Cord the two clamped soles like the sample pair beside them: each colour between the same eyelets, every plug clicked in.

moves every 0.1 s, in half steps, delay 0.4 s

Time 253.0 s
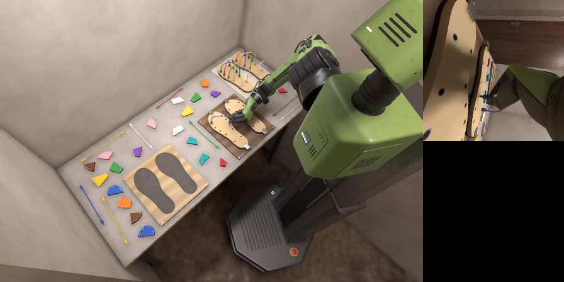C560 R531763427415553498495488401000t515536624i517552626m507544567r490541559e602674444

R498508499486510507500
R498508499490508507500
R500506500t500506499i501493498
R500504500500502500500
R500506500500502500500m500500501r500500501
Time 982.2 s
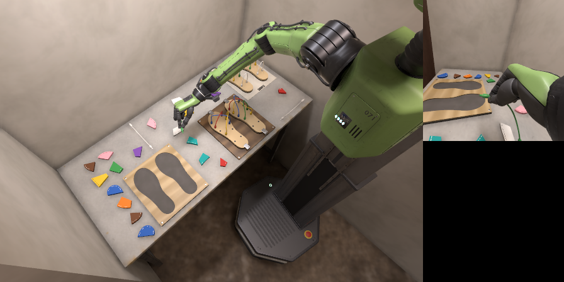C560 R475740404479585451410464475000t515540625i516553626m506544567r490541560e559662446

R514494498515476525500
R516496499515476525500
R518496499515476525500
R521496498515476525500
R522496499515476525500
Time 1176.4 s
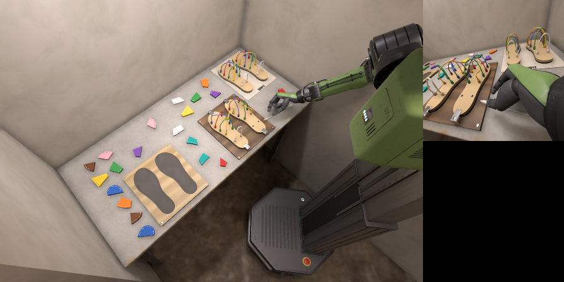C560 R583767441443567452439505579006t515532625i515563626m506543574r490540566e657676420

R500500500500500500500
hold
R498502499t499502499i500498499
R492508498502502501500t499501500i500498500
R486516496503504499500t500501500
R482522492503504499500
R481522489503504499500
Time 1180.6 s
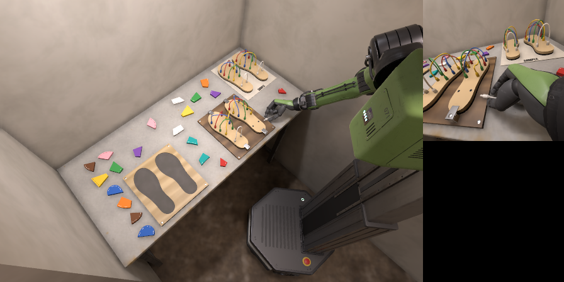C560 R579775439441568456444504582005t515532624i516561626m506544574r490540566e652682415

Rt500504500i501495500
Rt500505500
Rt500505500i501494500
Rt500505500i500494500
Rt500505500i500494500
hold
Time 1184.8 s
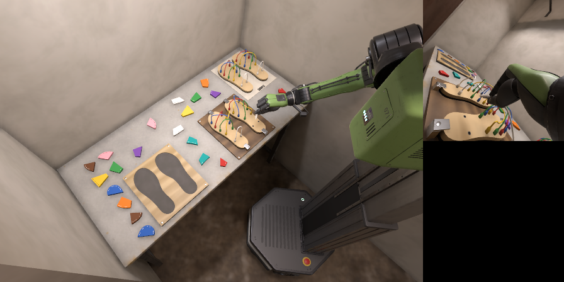C560 R560750428432573502428434477000t515538625i516553626m506544568r490541561e656678419

R497500488535494501500
R498500490531496499500
R500502491525496498500
R501500494516498499500
R499500497510498498500
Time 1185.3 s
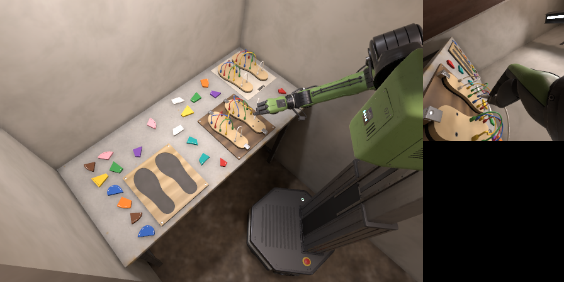C560 R559748425429567521433443452000t515538625i516553626m506544568r490541561e658678417

hold
R500500500
hold
hold
R500500500500500500500
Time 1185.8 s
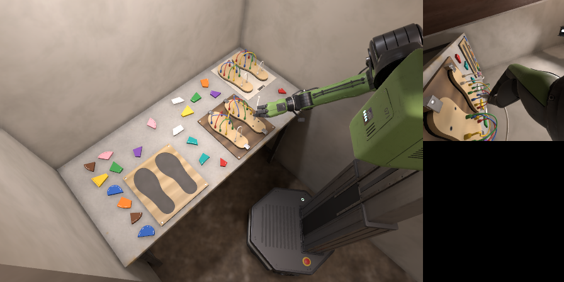C560 R558748424429564529433452444000t515538625i516553626m506544568r490541561e659678415

hold
hold
hold
hold
R499506497510500498500
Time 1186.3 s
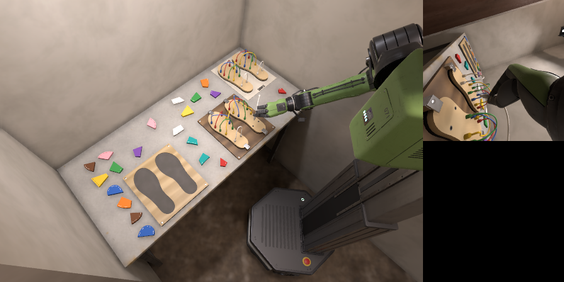C560 R559749424429564529433452444000t515538625i516553626m506544568r490541561e659678416

R500514496520502496500
R501520494527502495500
R501524494532500493500
R502526492537500491500
R502526492536498488500
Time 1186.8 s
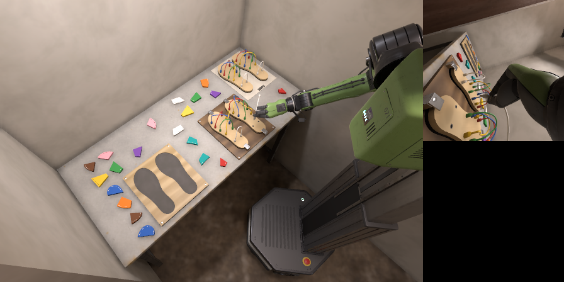C560 R559750424430563534432457441000t515538625i516553626m506544568r490541561e660679414

R502530492528500491500
R503536495518502495500
R501530498508504497500
R498520499
R500512500
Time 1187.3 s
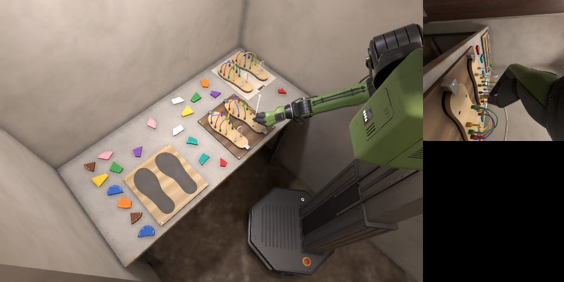C560 R559757423435555552430482431000t515538625i516553626m506544568r490541561e659683407

hold
hold
R500500500
hold
hold
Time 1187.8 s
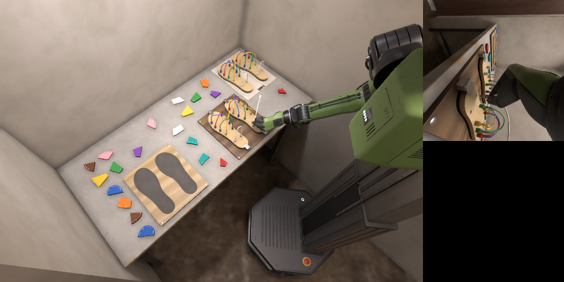C560 R559762423437554555428485432000t515538625i516553626m506544568r490541561e656686403

hold
hold
hold
hold
hold
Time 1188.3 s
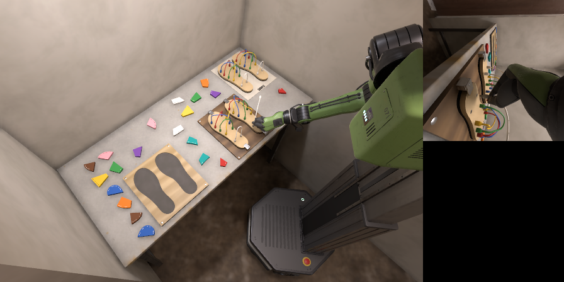C560 R559762423437554555428485432000t515538625i516553626m506544568r490541561e656686403

hold
hold
hold
hold
R499506497498502499500
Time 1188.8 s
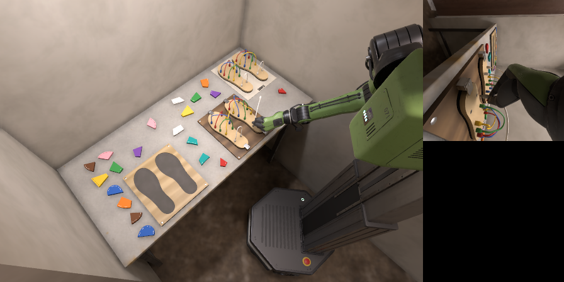C560 R559762423437554555428485432000t515538625i516553626m506544568r490541561e656686403

R496510498
R498510499498502499500
R500508500
R501506498
R500504500500500500500
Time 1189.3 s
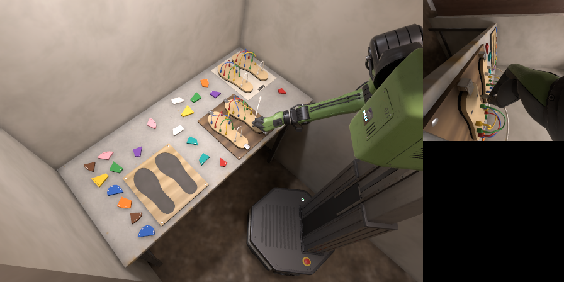C560 R559763423437555555427484433000t515538625i516553626m506544568r490541561e656686402

R500504500
Rt500508498i501491497m500500499r500500499
Rt501509497i502490497
Rt501510497i502489496m500501498r500501498
Rt501511497i502488496m500500497r500501498
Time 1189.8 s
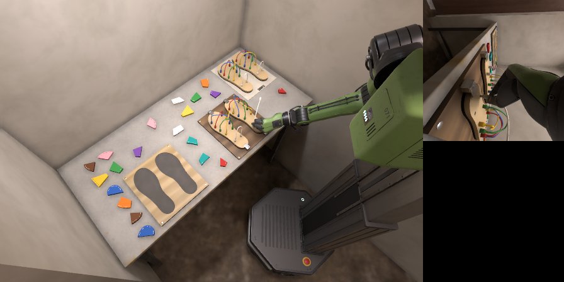C560 R559764423438555556427484434000t515538625i516553626m506544568r490541561e655687402

Rt501512496i502487495r500501497
Rm500500497
Rt501512496r500501498
Rm500501498
hold
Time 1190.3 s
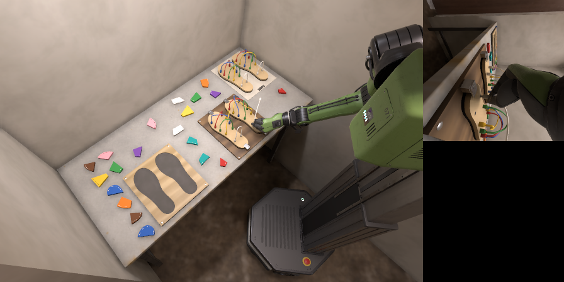C560 R559764423438555556427484434000t515539625i516553626m506544565r490542558e655687402

hold
hold
hold
hold
R497500501489506490500
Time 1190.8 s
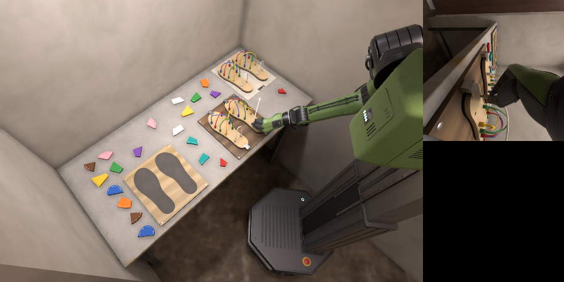C560 R559764423438555556427484434000t515539625i516554626m506545563r490543556e655687402

R496498500481514480500t501512496i503486495
R497496503476518476500i502487495
R498496504475520477500t501509497i502489496m500500501r500499501
R498498504476522480500t500509497m500500502r500499502
R497498501477524483500m500499503
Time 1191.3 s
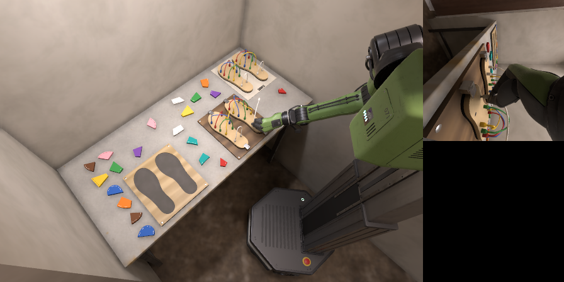C560 R558764423444563554423485438000t515539625i516553626m506545563r490543556e655686403

R496498500476524485500
R497498503478526485500r500500501
R497498503477526487500m500500501
R497498503476528489500
R497498503478528490500
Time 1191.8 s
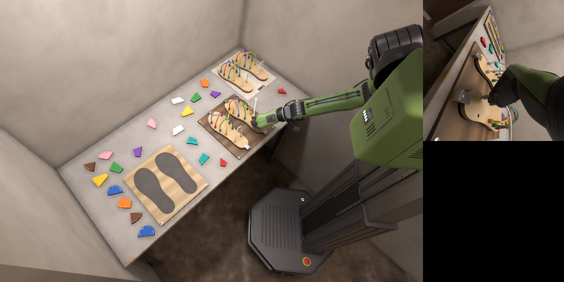C560 R558764423467582547410488458000t515539625i517554626m506544565r490542558e655686405

R497500503479528493500
R497500503478530494500
R498500504478530494500
R498500504480530495500
R498500504479530497500
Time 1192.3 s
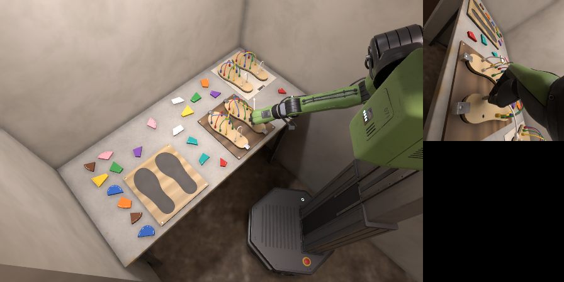C560 R558764423486592536402491485000t515539625i517553626m506544566r490542559e653686407

R498500504480530500500
R498500504483528499500
R499502502489518499500
R500504500
R501504498
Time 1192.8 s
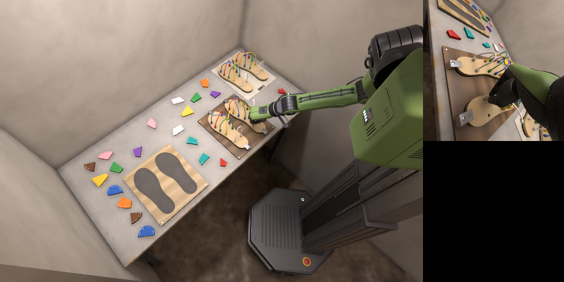C560 R558764424497598520401494514000t514539624i517553626m506544566r490542559e650687408

R501504498500500500500
hold
hold
hold
hold
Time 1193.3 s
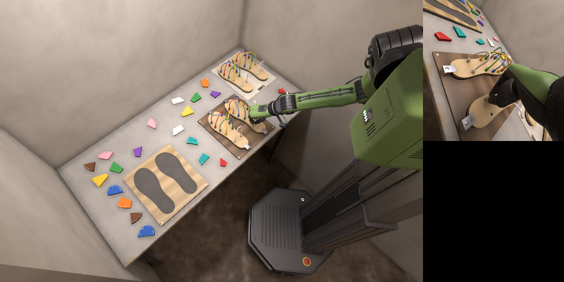C560 R558764424498599515403495522000t514539624i517553626m506544566r490542559e650687408

hold
hold
R503506499
R503508499
R504510500
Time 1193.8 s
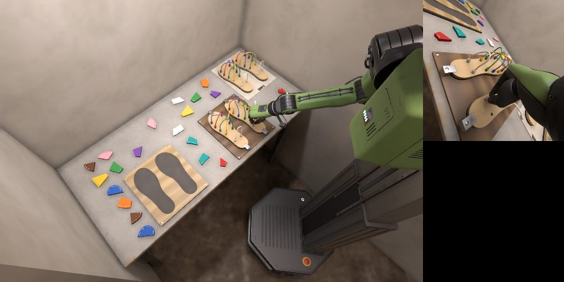C560 R558764424498599514403495523000t514539624i517553626m506544566r490542559e650687408

R504510500
hold
hold
R502510501
hold
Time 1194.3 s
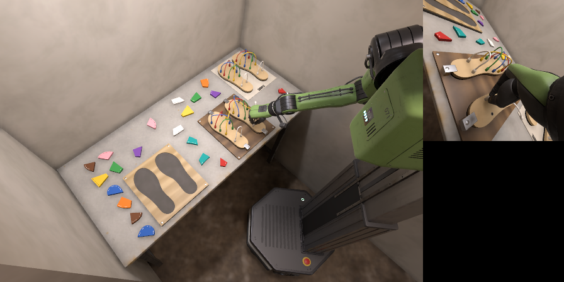C560 R558764424498599514403495522000t514539624i517553626m506544566r490542559e650687408

hold
hold
hold
hold
R502512501
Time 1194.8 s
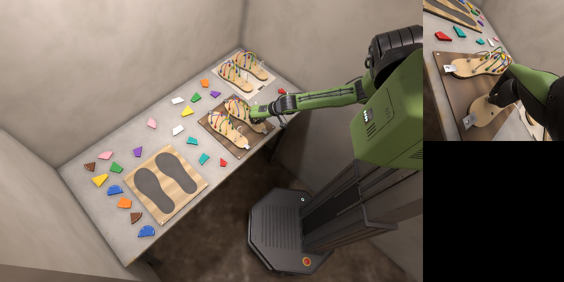C560 R558764424498599514403495522000t514539624i517553626m506544566r490542559e650687408

R502514501
R504514500
R506514501501498498500
hold
R504514502
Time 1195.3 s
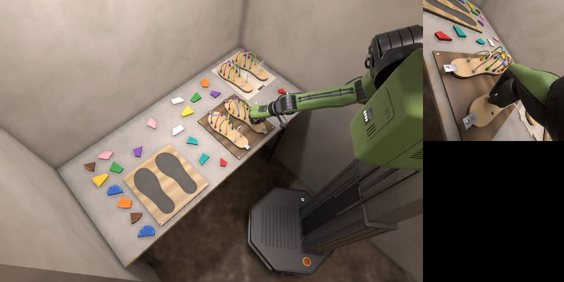C560 R558765424498599514403494522000t514539624i517553626m506544566r490542559e650687408

hold
hold
hold
R502514501
R500516500
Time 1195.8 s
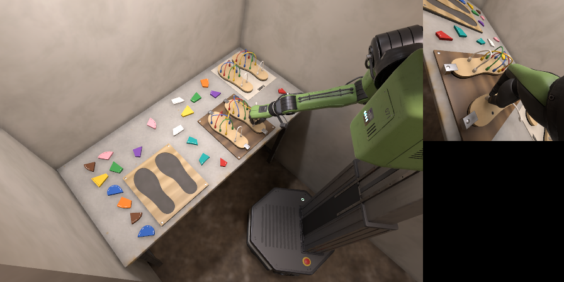C560 R559765424498599515403494522000t514539624i517553626m506544566r490542559e650687408

hold
hold
hold
hold
hold
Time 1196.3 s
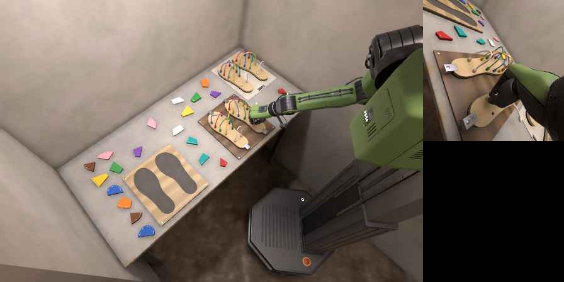C560 R558765424498599515403494522000t514539624i517553626m506544566r490542559e649687408

hold
R503516503
R505518504
R505518504
hold
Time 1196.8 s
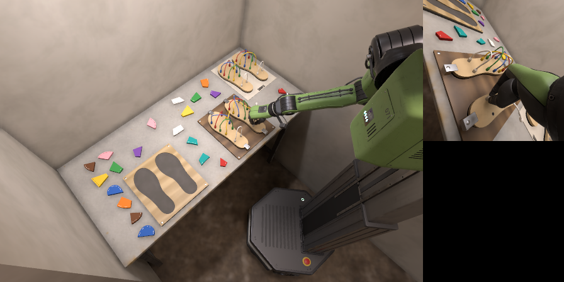C560 R558765424498599515403494522000t514539624i517553626m506544566r490542559e649687407

hold
hold
R505520503
R505522503
hold
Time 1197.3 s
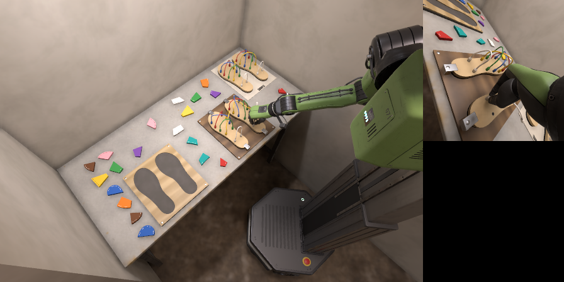C560 R558765424497599515403494522000t513539624i517553626m506544566r490542559e649687408

R504516502
hold
hold
hold
R508516502
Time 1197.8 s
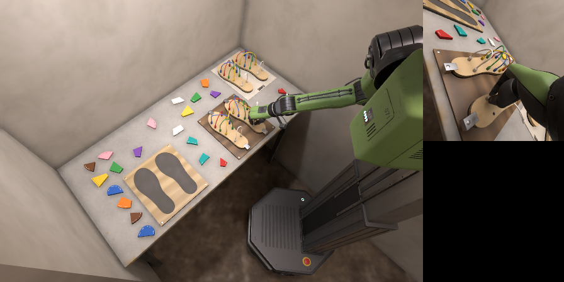C560 R558766424497599515403494522000t513539624i517554626m506544566r490542559e649688407

hold
R504506502
R499494502i501489497r500499501
R497494501500500500500t502504499i500494498m500500502r500499502
R498496499t502497499i500502499m500500505r500499505
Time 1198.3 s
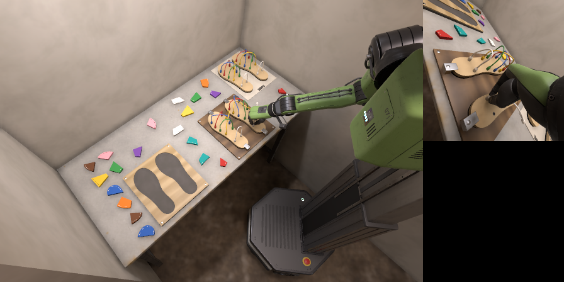C560 R558766424497599515403494522000t513539624i517554626m506544566r490542559e649688407

Rt502493500i499509500m500500507r500499506
Rt502493500i499510499r500499505
Rt501494501m500500503
Rt500497500i499503500
Rt500499500
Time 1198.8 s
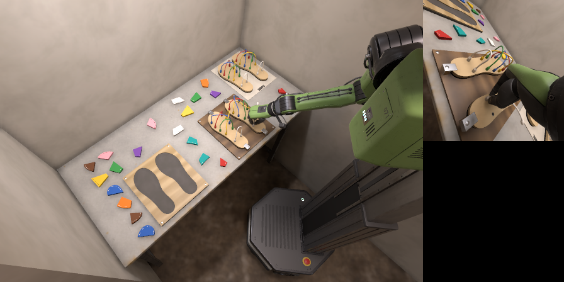C560 R558765424498599515403494522000t515536624i516555625m506544571r490541563e649687408

hold
hold
hold
hold
R499498497
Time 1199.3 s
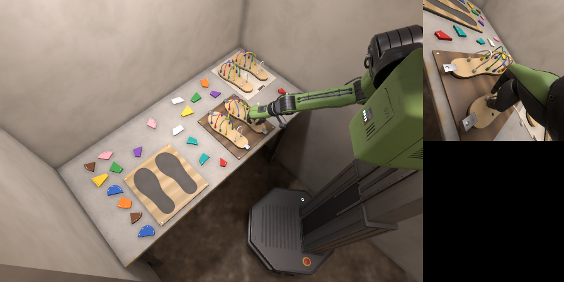C560 R558765424498599515403494522008t515531624i515563625m506544574r490540566e649687408

R497496492
R496492485498500499500
R496486480
R494476475
R493466472498498499500
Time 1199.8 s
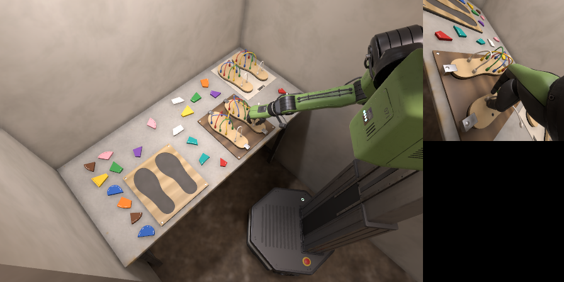C560 R558765423498599515403494522008t515531624i515563625m506544574r490540566e649687407

R494458475
R496458480
R500468487
R500482491
R500492496
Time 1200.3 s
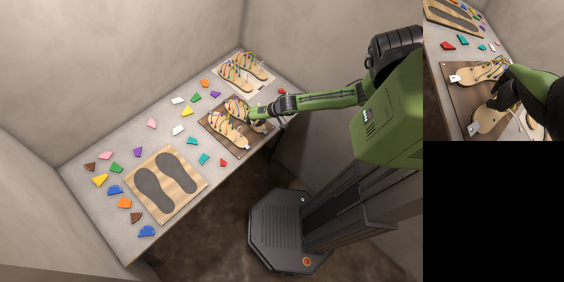C560 R556757417498599513402495521008t515531624i515563625m506544574r490540566e651688405

hold
hold
R509492491504494495500t500499500i500501500
R518486480508486493500
R530480468511478490500
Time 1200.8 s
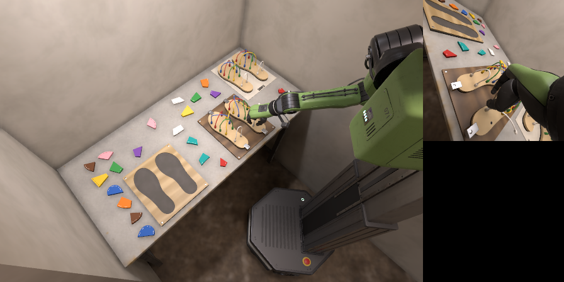C560 R556753415498599513402495521008t515531624i515563625m506544574r490540566e652687406

R537476462515472487500
R538476460517468486500
R536482464516468485500
R533486467516470485500
R527488471515470487500
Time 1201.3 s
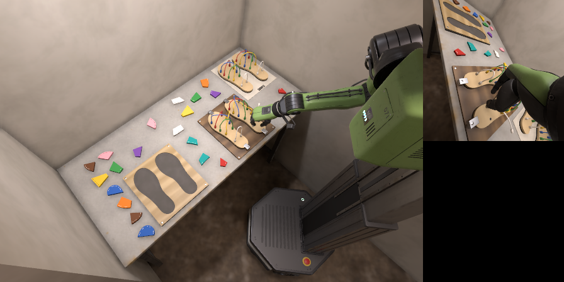C560 R562749410503598521400501506009t515530624i515563625m506544574r490540566e656686403

R522492477512474488500
R516494485510480492500
R509496491507486494500
R505498494504492495500
R502498496
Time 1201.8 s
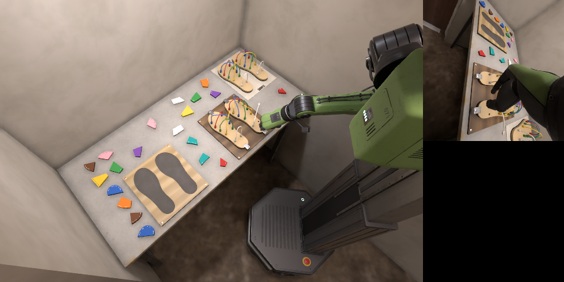C560 R570744403506593536403515480009t515530624i515563625m506544574r490540566e662685395

hold
R500500500500500500500
hold
B500500501
B500500509
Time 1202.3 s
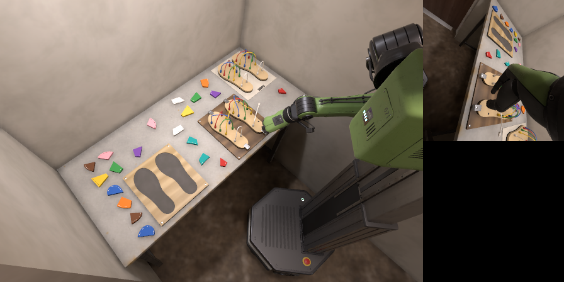C560 R571744402507591540405519473009t515530624i515563625m506544574r490540566e662685393

B500500523
R499500497 B500500540
B500500554
R496500498 B500500564
B500500570
B500500571
B500500568
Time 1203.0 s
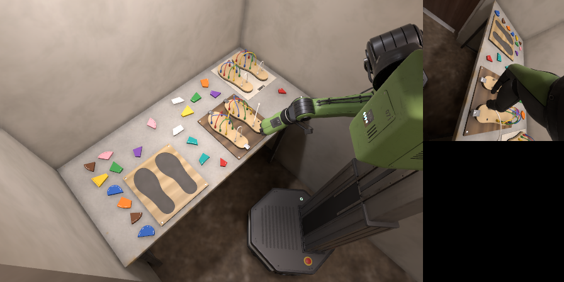C560 R566744396504591540408519466009t515530624i515563625m506544574r490540566e656685396

B500500562
B500500551
B500500537
B500500521
R502500501
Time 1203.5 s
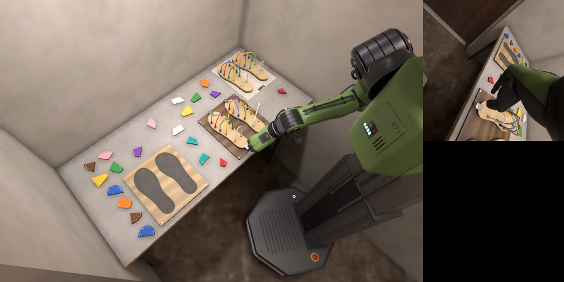C560 R552744378493591540419519444009t515530624i515563625m506544574r490540566e639686400

hold
hold
hold
R500500500
hold
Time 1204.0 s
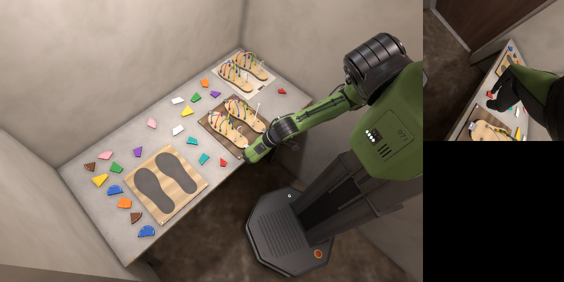C560 R548744370490591539425519436009t515530624i515563625m506544574r490540566e634685401

hold
R510504516504494500500
R523508537512486499500
R534512555519480498500
R540512567521474498500
